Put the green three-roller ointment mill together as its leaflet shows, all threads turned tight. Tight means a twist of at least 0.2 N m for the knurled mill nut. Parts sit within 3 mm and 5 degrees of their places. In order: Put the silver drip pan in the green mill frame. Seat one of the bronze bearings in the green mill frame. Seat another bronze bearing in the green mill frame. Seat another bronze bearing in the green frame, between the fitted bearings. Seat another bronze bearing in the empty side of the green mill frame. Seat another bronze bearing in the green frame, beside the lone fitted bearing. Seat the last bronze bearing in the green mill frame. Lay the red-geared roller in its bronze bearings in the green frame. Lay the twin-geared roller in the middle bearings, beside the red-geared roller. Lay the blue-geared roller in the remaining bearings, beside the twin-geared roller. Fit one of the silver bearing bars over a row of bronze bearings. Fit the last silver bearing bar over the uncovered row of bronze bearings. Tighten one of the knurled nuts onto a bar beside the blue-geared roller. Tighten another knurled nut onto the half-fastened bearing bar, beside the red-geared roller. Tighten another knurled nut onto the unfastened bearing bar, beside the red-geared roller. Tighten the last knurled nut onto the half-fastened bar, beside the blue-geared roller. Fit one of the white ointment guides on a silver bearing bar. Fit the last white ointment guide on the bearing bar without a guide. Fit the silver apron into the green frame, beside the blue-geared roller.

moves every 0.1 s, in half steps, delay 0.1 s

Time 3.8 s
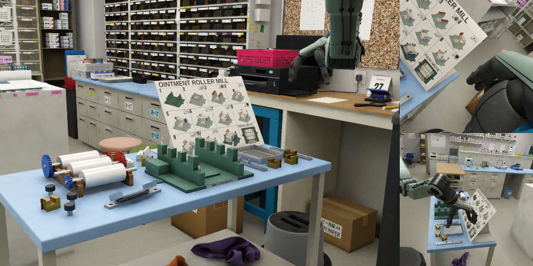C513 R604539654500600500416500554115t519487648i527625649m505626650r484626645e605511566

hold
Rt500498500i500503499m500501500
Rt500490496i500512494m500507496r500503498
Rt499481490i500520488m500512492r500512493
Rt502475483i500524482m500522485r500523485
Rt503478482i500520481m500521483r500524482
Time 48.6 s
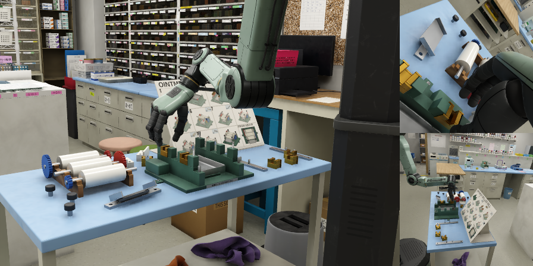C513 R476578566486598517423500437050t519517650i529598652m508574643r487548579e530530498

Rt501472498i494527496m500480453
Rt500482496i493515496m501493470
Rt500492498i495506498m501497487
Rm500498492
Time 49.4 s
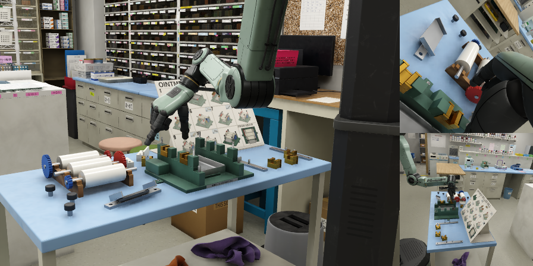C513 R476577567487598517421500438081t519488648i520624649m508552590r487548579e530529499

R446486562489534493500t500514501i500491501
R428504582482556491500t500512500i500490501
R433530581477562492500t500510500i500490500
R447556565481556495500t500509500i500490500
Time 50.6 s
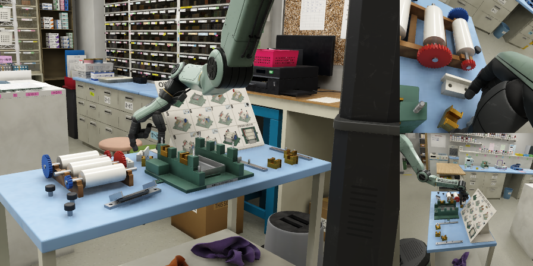C513 R458590587500600500401500489037t519517649i520594650m508552589r487548579e520520517

R500534500t501508499i501491499m500500498r500500498
R500548500499502502500t500502501i499498500m500500501r500500501
R499550502t500503500i500496499m500500501r499500500
R502538501t500499500i499503500r500500501
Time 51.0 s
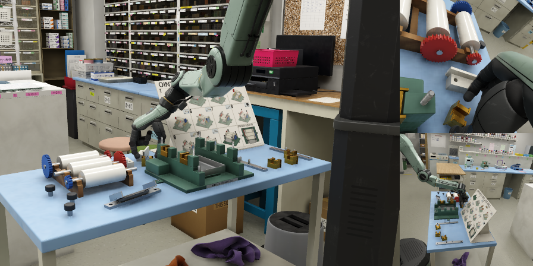C513 R458599587500600500401500490029t520522649i520589650m508552589r487548580e519519519

R500516500t500499500
R500502500
hold
hold
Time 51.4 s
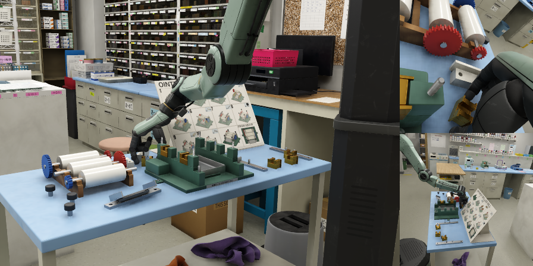C513 R458601587500600500401500490031t519521649i520591650m508552589r487548580e519519520

Rt500504500i500497500
Rt500505500i500496500
Rt500505500i500496500
Rt500504500i500496500
Rt500504500i500496500
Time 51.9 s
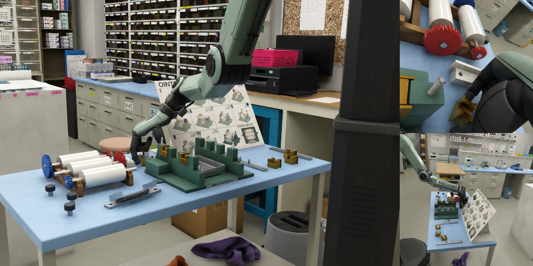C513 R458601588500600500401500490025t520526649i520588650m508552589r487548580e519519520

Rt500504500i500496500
Rt500504500i500496500
Rt500504500i500496500
Rt500504500i500496500
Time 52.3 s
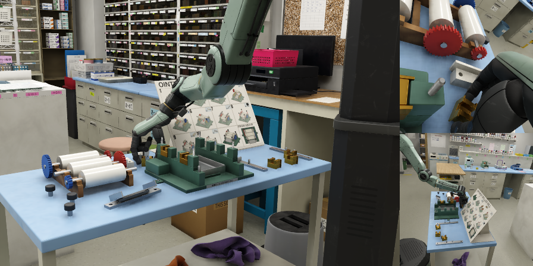C513 R458601588500600500401500490019t520530649i520584650m508552589r487548580e519519520

Rt499504500i500496500
Rt500501500i501495500
Rt500499500
Rt500504499i500496499
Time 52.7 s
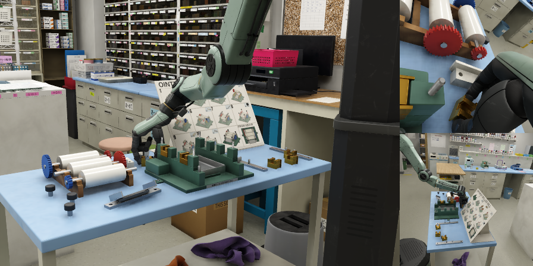C513 R458601587500600500401500490014t519533649i521580650m508552589r487548580e519519520

Rt501513497i501491497m500500497r500500497
Rt502520494i502485495m500500496r500500496
Rt502520494i502483495
R500490500m500500496r500500497
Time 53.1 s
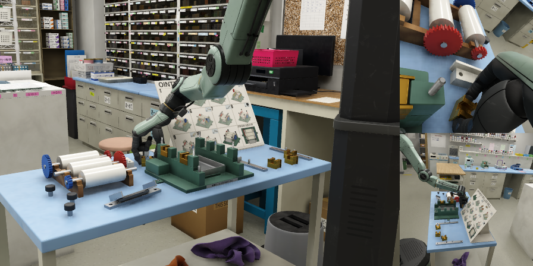C513 R458601587500600500401500490011t520535648i521578650m508552586r487549576e519519520

R500474500t502518495m500500496r500500497
R504460501500512500500i503482495r500500497
R510454501500532500500m500500496r500500497
R518458503500546500500m500500496r500501497
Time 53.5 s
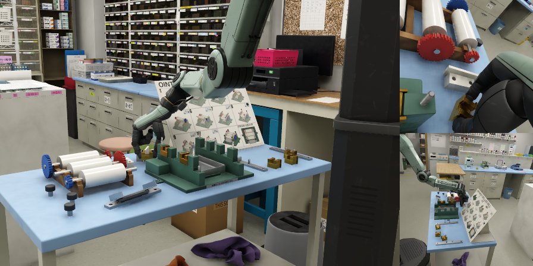C513 R459594588500600500400500501011t520535648i521578650m508553582r487549573e521522514

R531474506500554500500
R541494509500554500500m500500497r500501497
R529516506500536500500
R510530503500514500500m500501498r500501498
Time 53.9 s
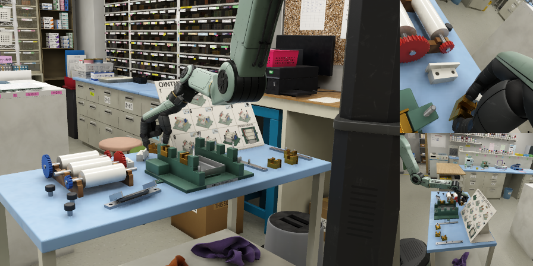C513 R466591589499600500406499535011t520535648i521578650m508553578r487550570e526527504

R499524502
Rm500501499r500502499
hold
hold
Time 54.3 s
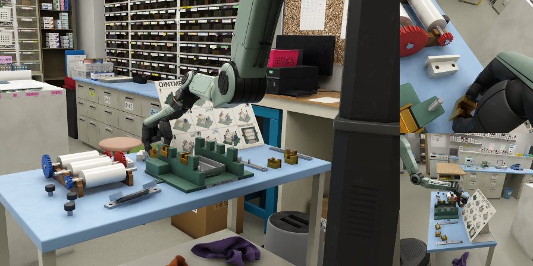C513 R466595590500600500407500538012t520535648i521578650m508554576r487552568e527528503

hold
R502514499501502498500
R503528497
R503530497500502500500
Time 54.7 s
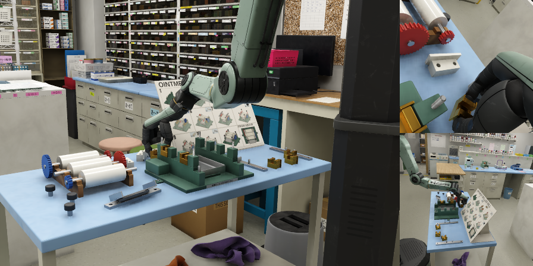C513 R467598589500600500408500539012t520535648i521578650m508554576r487552568e527528503

R502522501
R500510500
hold
hold
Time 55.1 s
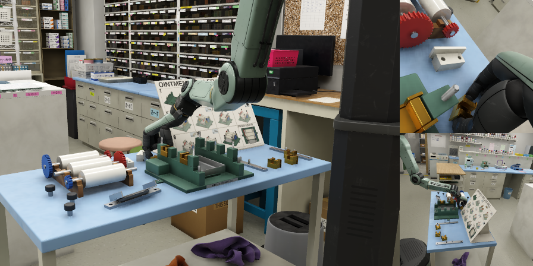C513 R467601589500600500408500539012t520535648i521578650m508554576r487552568e526528503

R500500500
Rt502514496i502487496
Rt501505499i501496499
Rt500499500i500501500
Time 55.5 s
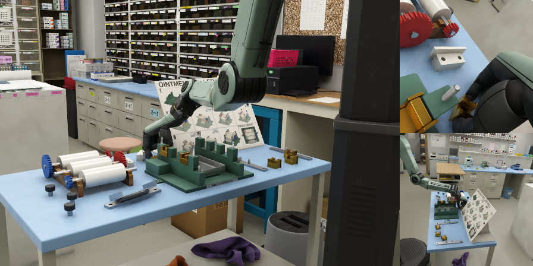C513 R467601589500600500408500539012t520535648i521579650m508554576r487552568e526528503

hold
Rt500499500
Ri500501500
Rt500497500i499503500
Rt500492500i499507500m500499504r500499503
Rt500489500i499510500m500499508r500499506
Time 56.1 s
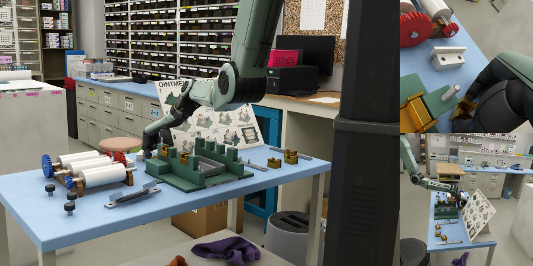C513 R467601589500600500408500539017t520532649i520582650m508554576r487552568e526528503

Ri500507500m500498509r500499506
Ri500504500m500500507r500499507
Rm500500505r500498505
Rm500501504r500498505
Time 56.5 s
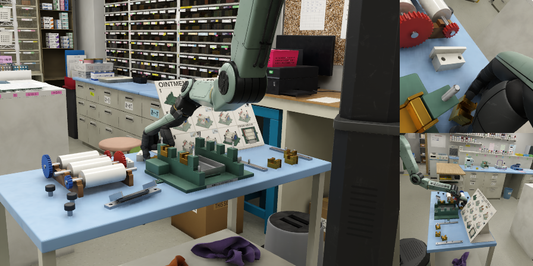C513 R467601589500600500408500539030t520522649i520590650m508552586r487550576e526528503

Rm500500503
hold
hold
R500474500
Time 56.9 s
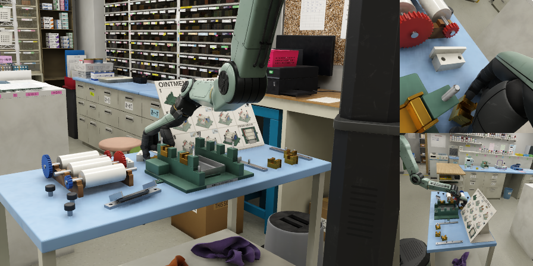C513 R467601589500600500408500539031t520521649i520591650m508552589r487548579e526528503

R500450500
R501444498
R501450498
R500470500
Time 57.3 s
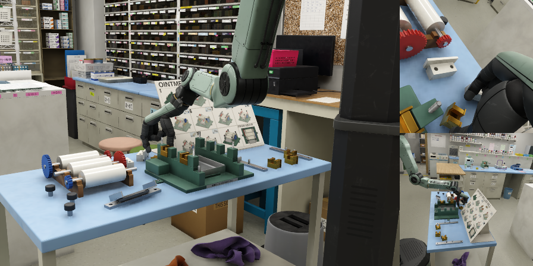C513 R467590589500600501408500539031t520521649i520591650m508552589r487548579e527528501

hold
hold
hold
hold
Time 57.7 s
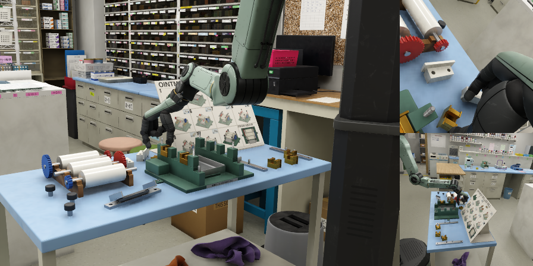C513 R467589589500600500408500539031t520521649i520591650m508552589r487548579e527528501

Rt500499500i500502500m500500501
Rt500492502i501509502m499501511
Rt500480502i502521502m498517541
Rt500472500i506525500m497543555
Rt500474497i506523497m499567546
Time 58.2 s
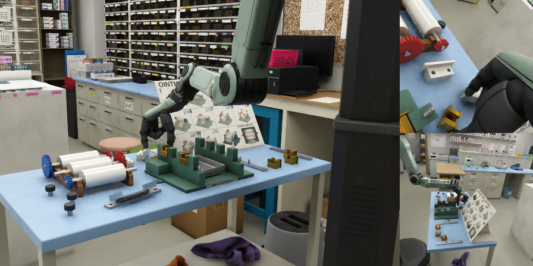C513 R467589589500600500408500539066t519503651i522611652m506566629r487548579e527528501

Ri508515497m501551521
Ri506508498m503531503
Rm502514499
hold
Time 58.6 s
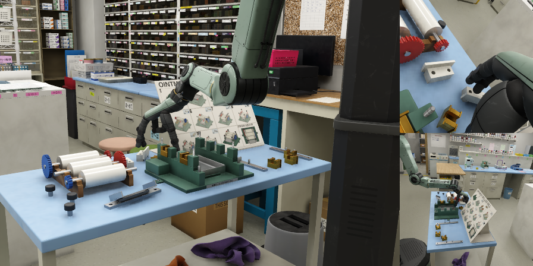C513 R467589589500600500408500539115t519487647i530625649m508621650r487548579e527528501

hold
hold
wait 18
R504474478t500508501i500493501m500496500
R508446455t500512501i500489501m500492500
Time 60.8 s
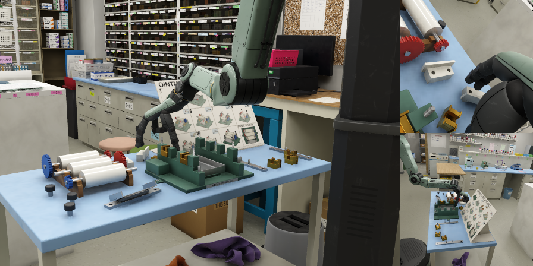C513 R467588589500600500408500539115t519487647i531625649m508625650r487548579e528529500

R508428438t500514501i500488501m500489500
R509418428t500512500i500489500m500489500
R509412422t500511500i500490500m500489500
R507410419t500511500i500489500m500489500
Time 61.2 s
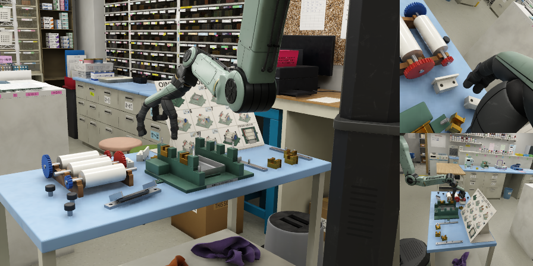C513 R469572574500600501408500539088t520504649i531610650m508613649r487548579e532532487

R506410417t500511500i500489500m500489500
R504410416t500511500i500489500m500489500
R500410415t500510500i500489500m500489500
R494412415t500509500i500489500m500489500
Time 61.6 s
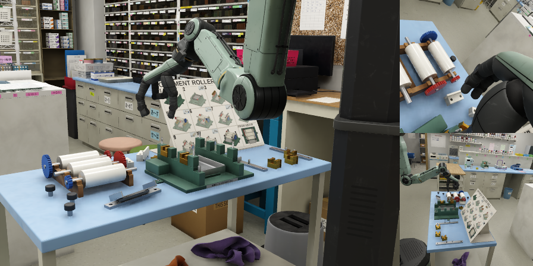C513 R470551556500600501408499539062t520517649i531596650m508599650r487548579e534533479

R487412416t500508500i500495500m501489500
R483412419t500502500i500495500m501495500
R473418431498506499500t500502500m500496500
R464430449498514499500i500498500m500499500
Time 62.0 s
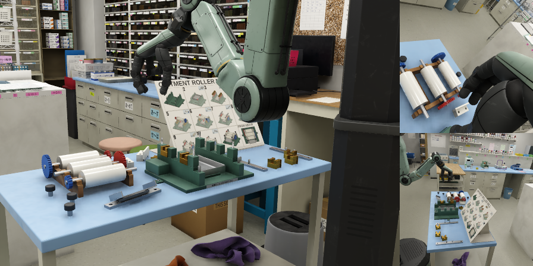C513 R468534540500600501408499540044t520525649i531588650m508588650r487548579e534533478

R464466496498524499500t500507499i500496499m500496499r500500498
R470506550498532499500t500501500i500499500m500499500r500500501
R481538586498544501500t500504500i500498500m500498500r499500500
R494558600499558502500t500498501i500502501m500501501r500500501
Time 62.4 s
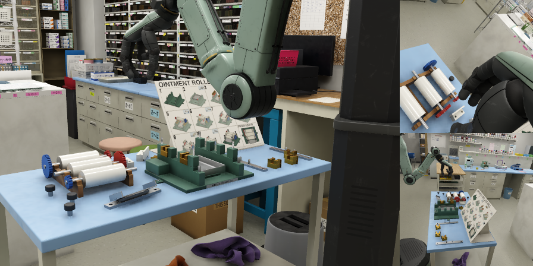C513 R460527541501600500419500559038t520528648i531585650m508585649r487548579e527532484

R504568600500566500500i500501500
R509574596502568501500t500498500
R512580592504572501500
R513584589504572499500
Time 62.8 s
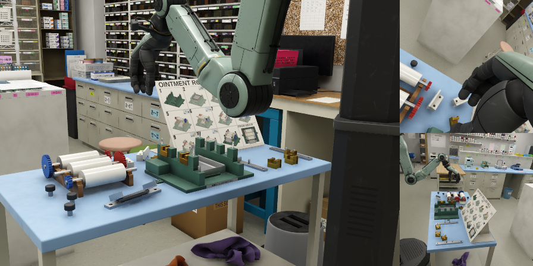C513 R461543563500600498458502591040t520526649i531586650m508586650r487548579e526532485

R514590585504570499500
R516596579502568499500
R516598564502560499500
R513598553504552499500
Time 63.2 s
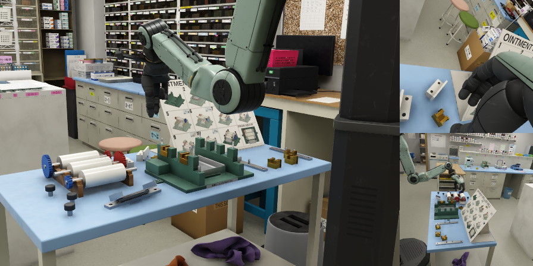C513 R464563581500600498510502600041t520526649i531586650m508586650r487548579e520530491

R510598540504540501500
R508594525502526501500
R505580512502516501500
R503558505
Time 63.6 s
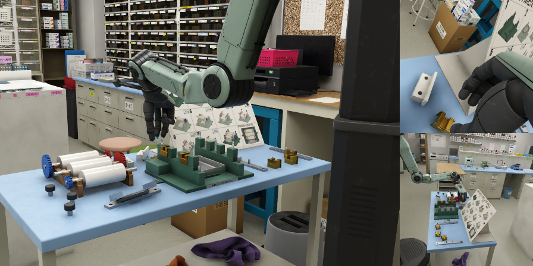C513 R466584589500600499536501593041t520526649i531586650m508586650r487548579e516528495

R502534501
hold
hold
hold
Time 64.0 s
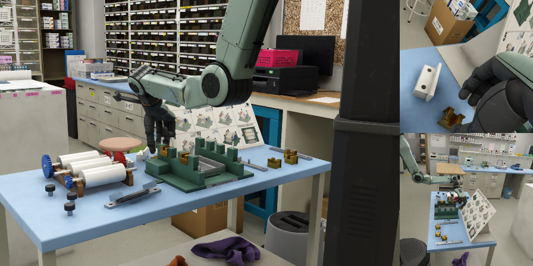C513 R466590589500600500537500593041t520526649i531586650m508586650r487548579e516528495

R500522500501502498500
R500546500
R501552498500502500500
R501544498
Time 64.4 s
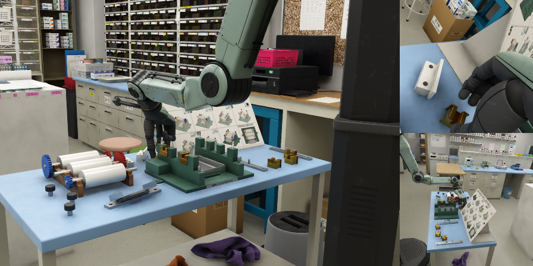C513 R466597589501600500538500593041t520526649i531586650m508586650r487548579e515528496

R501526498
hold
hold
hold
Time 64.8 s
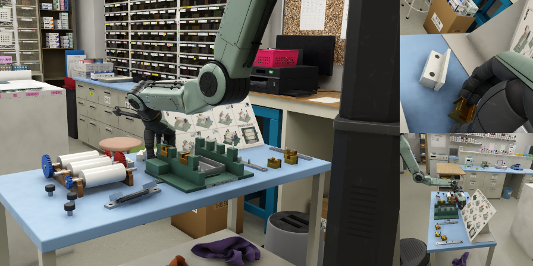C513 R466602589500600500538500592041t520526649i531586650m508586650r487548579e515527496

Rt500502500i500499500m500498500
Rt500505500i500495500m500495500
Rt500505500m500495500
Rt500505500i500495500m500495500
Rt500504500i500495500m500495500
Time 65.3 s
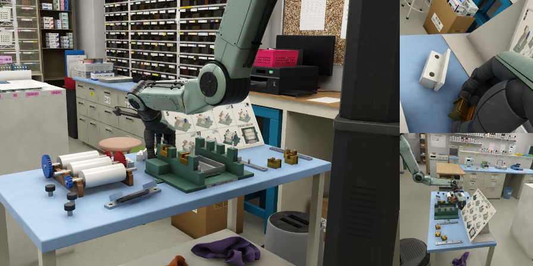C513 R466601589500600500538500592031t520531649i531581650m508581650r487548579e515528496

Rt500504500i500495500m500495500
Rt500504500i500495500m500495500
Rt500499500i500498500m500499500
Rt500505498i500498499m500498498
